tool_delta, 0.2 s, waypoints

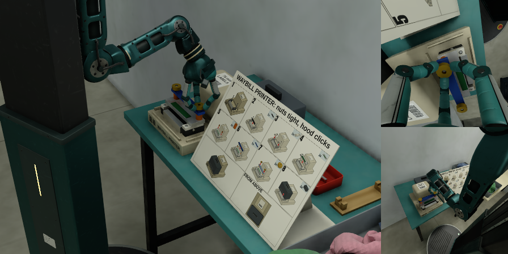R 27 859 1420, 0 100 0, -94 0 35, 24, tips 0 -21 152, 17 10 152, -17 10 152. Base. Camera 994, 0 55 83, 100 0 0

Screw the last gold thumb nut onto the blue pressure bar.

R500500500500500553485t500508496i488493494m511494494 B500500500
